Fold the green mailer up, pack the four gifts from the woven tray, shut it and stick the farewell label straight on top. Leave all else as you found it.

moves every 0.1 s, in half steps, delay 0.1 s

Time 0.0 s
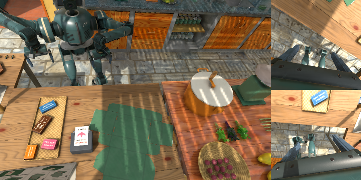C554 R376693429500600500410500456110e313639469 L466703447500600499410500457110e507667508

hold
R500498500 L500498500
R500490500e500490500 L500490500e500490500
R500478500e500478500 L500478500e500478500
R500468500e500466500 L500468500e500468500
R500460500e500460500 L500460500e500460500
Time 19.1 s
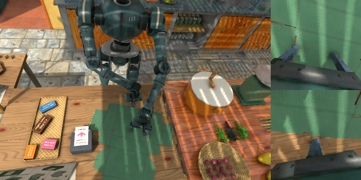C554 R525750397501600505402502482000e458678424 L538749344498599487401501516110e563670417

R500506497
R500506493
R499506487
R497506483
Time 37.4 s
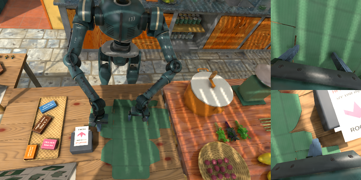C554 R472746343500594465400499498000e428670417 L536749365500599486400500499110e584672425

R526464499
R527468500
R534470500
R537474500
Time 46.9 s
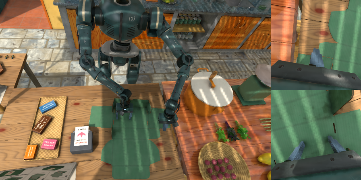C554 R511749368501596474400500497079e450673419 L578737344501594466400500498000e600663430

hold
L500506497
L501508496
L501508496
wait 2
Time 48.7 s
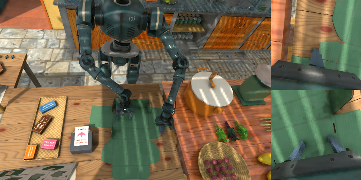C554 R511749368501596473400500497079e450673419 L577749345502594466400501497000e595669429

L492502497
L493494495
L492484497
L491474496
L486470495
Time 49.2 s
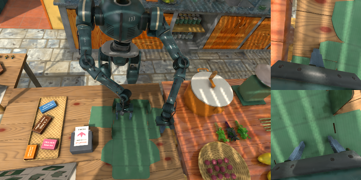C554 R511749368501596474400500497079e449673419 L576748345502594466400501497000e596668430

L483466496
L478464496e510478497
L474466496
L469472495
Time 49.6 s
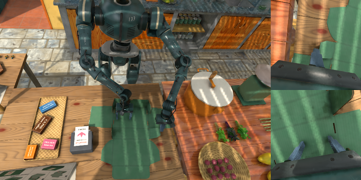C554 R511749368501596474400500497079e450673419 L574740345502594466400501497000e598664430

L466476496
L462480495
L459484495
L455488495
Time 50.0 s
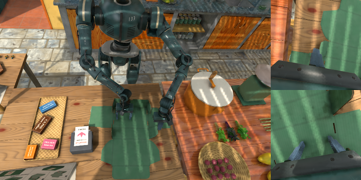C554 R511749368501596474400500497079e450673419 L568734344502594466400501497000e598662428

L452496495
L449512496499500504500
L449522496496500509500
L446530496495500511500
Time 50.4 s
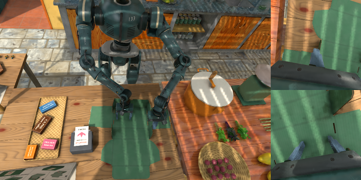C554 R511749368501596474400500497079e450673419 L558732344500594465400499497000e595662426

L445534495493500513500
L452544495493500513500e481522499
L462550498493500513500e483522500
L475550497
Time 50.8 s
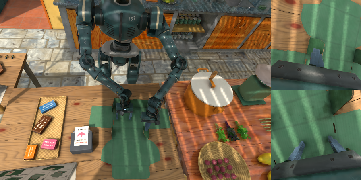C554 R511749368501596474400500497079e450673419 L547738344492592461400490498000e590667426

L485544497499500504500
L492532497
L497524498
L500514497
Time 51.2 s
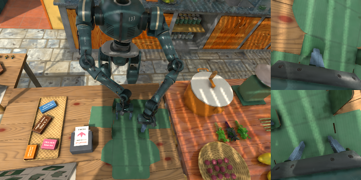C554 R511749368501596474400500497079e450673419 L543747344489591459401486498000e587671426

L501510498
L511484498506500495500
L521454498511500491500
L528432495513500489500
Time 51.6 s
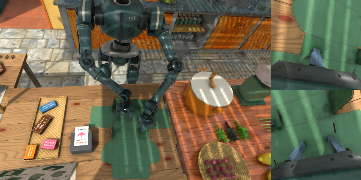C554 R511749368501596474400500497079e450673419 L544746344490591460401488498000e587671426

L531430498514502488500
L531432498514502488500
L533438494514500488530
L534468480
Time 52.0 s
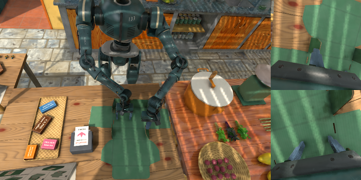C554 R511749368501596474400500497079e450673419 L550731344497595469400497497000e590663423

L532498469
L520512475
hold
L501504496
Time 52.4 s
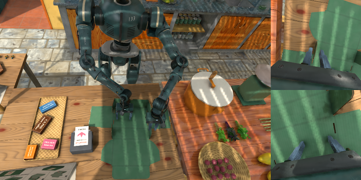C554 R511749368501596474400500497079e450673419 L556727340501596472400500497029e588660421

hold
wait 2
L501504496
L500504493
hold
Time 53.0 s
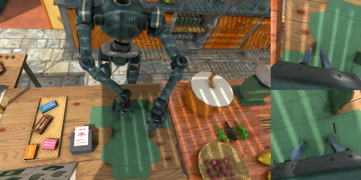C554 R511749368501596474400500497079e450673419 L556727340501596472400500497030e588660421

L501502496
hold
hold
L499522492e491502496
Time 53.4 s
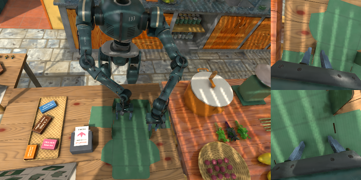C554 R511749368501596474400500497079e450673419 L556727340501596472400500497030e588660421

L499540484e477508491
L497548483
L499544484
L500528490
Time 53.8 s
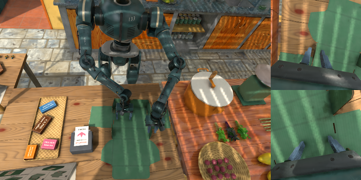C554 R511749368501596474400500497079e450673419 L555733338501596472400500497030e584662420

hold
hold
hold
hold
L501504496500502500492
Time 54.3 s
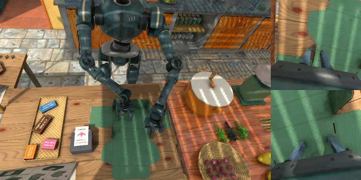C554 R511749368501596474400500497079e450673419 L555736337501596472400500497030e582663419

hold
L502506497502500501492
L501506498502500501492
L500504497501500498493
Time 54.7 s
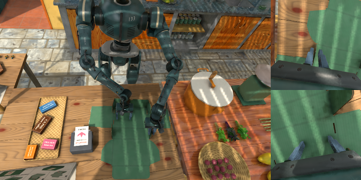C554 R511749368501596474400500497079e450673419 L555736337500596472400500498014e582663419

L501502496501500498494
L501502496500500500496
L501504498500500500497
hold
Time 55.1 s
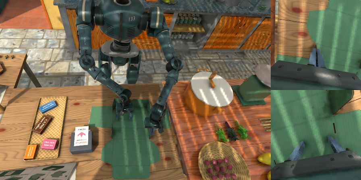C554 R511749368501596474400500497079e450673419 L555736337501596472400500498003e581663419

hold
L502502501494500501497
L503496507483498500500
L502494514476498500500
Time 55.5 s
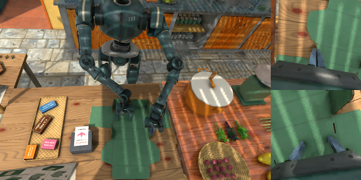C554 R511749368501596474400500497079e450673419 L555735337501595469400500498002e583663420

L503494517474500499500
L501496526481500499500
L502496538
L498500550
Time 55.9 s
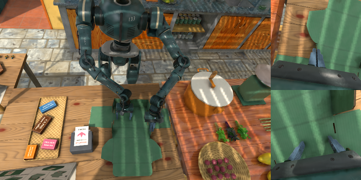C554 R511749368501597474400501497080e450673419 L556733341502587451400500497002e594664427

L495506558e533494523
L494516560512502501500e524494517
L495526555522502501500
L496534551530502502500
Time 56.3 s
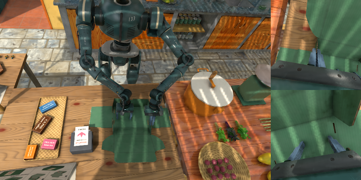C554 R511749368501596474400500496080e450673419 L555731351502587452400500496003e601663432

L496540546533504502500
L497546545536502501500
L497550542536502501500
L496554536533502502500
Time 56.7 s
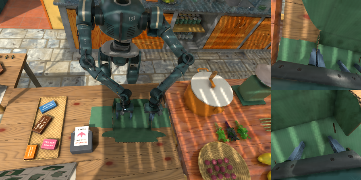C554 R511749368501596473400500496080e450673419 L555734359501595468400500497003e602662432

L498556530529502501500
L498550520
L499546512504502501500
L500540507494502501500
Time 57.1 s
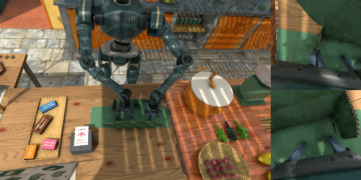C554 R511749368501596473400500496080e450673419 L555740365501598480400500497003e600664431

L500532500486502500500
L501528496487500501500
R494528498502502501500
L501518491500502500500
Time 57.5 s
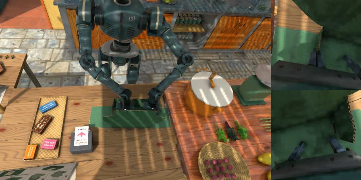C554 R511749368501596473400500497080e450673419 L555742367501595470400500497002e603666434

hold
hold
R493488503494500501460 L500516493500500500500
R491448509487500501500 L499516494497500500500
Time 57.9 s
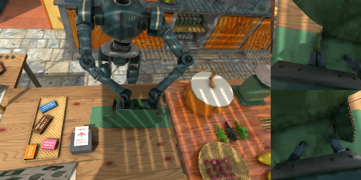C554 R511749368501596473400500497080e450673419 L555742367501595469400500497002e603666434

R494414508484500498500 L500514500497500500500
R492408511484500498500e452462481 L501512506497500500500
R479424509486500500500e453464483 L501510506498500499500
R465446507487500501500 L501508506498500499500
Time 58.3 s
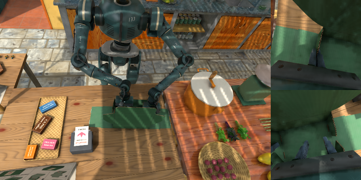C554 R509732370502592462400501497045e440668415 L555743366501593465400500497002e604666435

R444468506487500501500
R429484506486498500500
R433504511488498499500
R450522515493500500500
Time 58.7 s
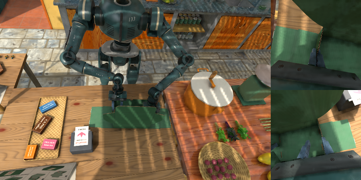C554 R497726372502588452400500496040e426665415 L555744366502593464400500497002e604667436

R472546522494500501500e475518514
R487566528497500500494e495528514
R496574522
R500570507502500501496
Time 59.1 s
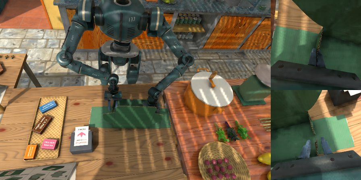C554 R491737377502586450400500496034e419668418 L555744366502593464400500497002e604667436

R504552483
R506530465500500500496
R506518450
R504514449500500500488
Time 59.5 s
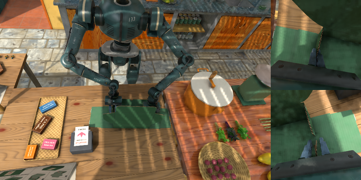C554 R492746372502587450400500496026e422674420 L555744366502593464400501497002e604667436

R504512466e519496494
R503508485
hold
hold
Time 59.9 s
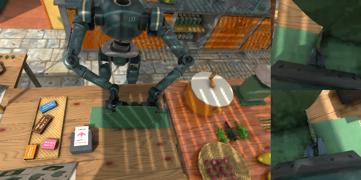C554 R493748366502587450400500496014e426673419 L555744366502593464400500497002e604667436

R500502500498500499486
hold
hold
hold
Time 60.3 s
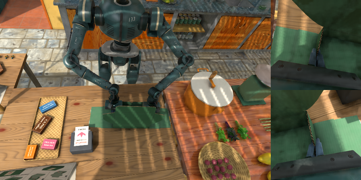C554 R493748366502586450400500496003e426673419 L555744367501593464400500497002e604667436

hold
hold
L502506501502500501516
hold
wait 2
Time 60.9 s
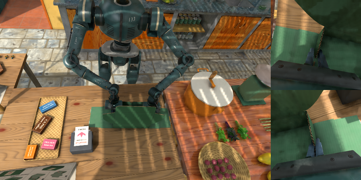C554 R493748366502586450400500496002e426673419 L555744367501593464400500497018e604667436

L499480502500500500510e505486496
R497506500 L501446508e517470500
L502420514
L503414517
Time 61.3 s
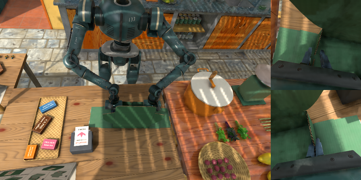C554 R493748366502586450400500496002e426673419 L555737368501593464400500497028e606664436

R493506500 L520434510503500500479
R481506499 L554474500506498499500
R466506496 L581510497510498500500
R457506494 L589530500510498500500
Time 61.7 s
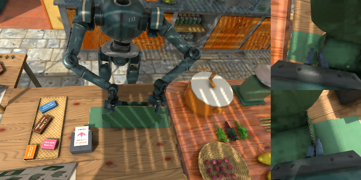C554 R491748366503586450400501496002e425673419 L563726370501594466400500496011e612658440

R456506493 L588538501509500501500
R455506495 L586540503509500501500e516492522
R457506494 L569530503507498500500
R462506495 L533514502
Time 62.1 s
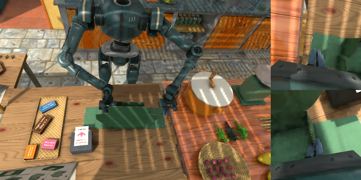C554 R483748365503586450400501496002e418672421 L581734370501596473400500496005e616656446

R471506496 L507504500
hold
hold
hold
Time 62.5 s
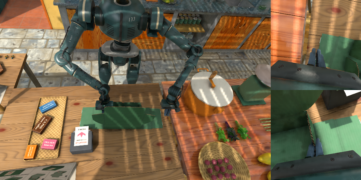C554 R478748364502586450400500496002e414672422 L584735370501597474400500495005e617656446

hold
hold
L499498502
L499496502
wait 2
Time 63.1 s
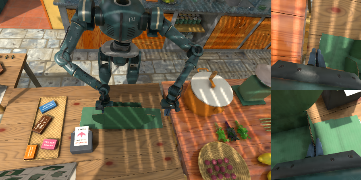C554 R478748364502586450400500496002e414672422 L583735371501597474400500495005e617656447

L500506500
R496506499501500498500 L502528501
R496506499500500493500 L503552502
R496506499502500487500e484498506 L503564502
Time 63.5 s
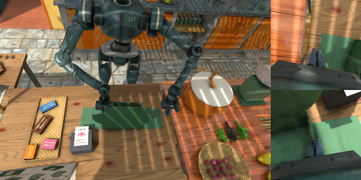C554 R478748364503586450400501496002e414672422 L584737371501596474400500495005e617657447

R496506499502500484500 L504560501
R496506499500500486500 L503538502
R497506500501500488500 L502514501
R497506500500500493500
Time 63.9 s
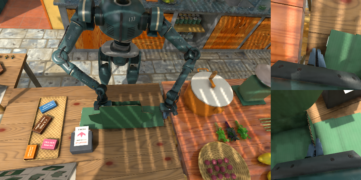C554 R478748364512586450401511495002e410671423 L584748371501597474400500496005e614661445

L498500499
L494500498
L488498499
L484498498
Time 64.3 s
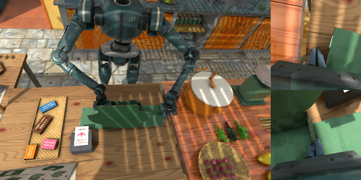C554 R478748364514586450401514495002e409671424 L584748371501597474400500495005e614662445

L487496498
R497506500500500503500 L488488499
R499508502501500506500 L484476498500500503500
R500508500500500510500 L478474496500500510500
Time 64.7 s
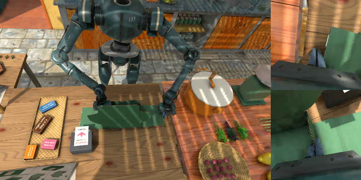C554 R478748364513586450401513495002e409671424 L582747371501597474400500495004e614661445

R502506501499500512500 L472480497500500517500
R502508501501500513500 L465490497499500526500
R502508501501500513500 L458494497498500533510
R502508501500500510500 L454484499499500536500
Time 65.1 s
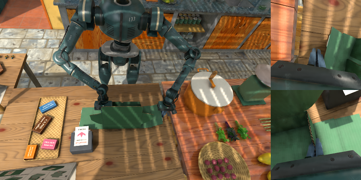C554 R478748364506586450400504495002e412671422 L577743371490596474401489495004e615660446

L451470499498500538524
L447474509498500538500
L447486516498500538514
L445490512499500536500
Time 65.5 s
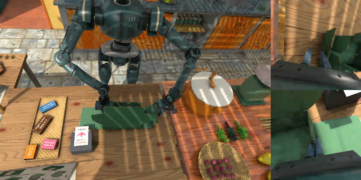C554 R478748364504586450400501495002e414671422 L566738371465589472407462496028e617661449

L442484502498500533513e498510503
L442482498499500522500
L451484497500500507512
L458482497
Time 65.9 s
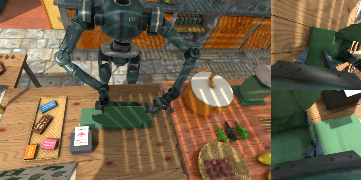C554 R478748364503586450400501494003e414671422 L555735373446579471418443496047e616663451

L462480498
L460484498
L452494498
L448500497502500501500
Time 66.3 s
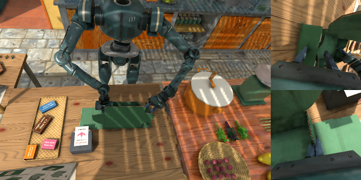C554 R478748364503586450400501494002e414671422 L547731372446579471418443496056e615663448

L451504497500500500495
L468508497501500491500
L484510498502500484500
L494510498502500480500
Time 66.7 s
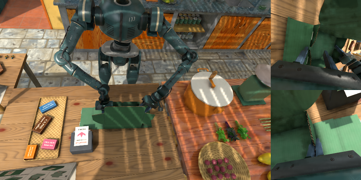C554 R478748364503586450400501494002e414671422 L537732372448581472417445496051e611665443

L496510499501500478500
L496512499502500477500
L498514499500500476500e480494473
L498516499501500474497
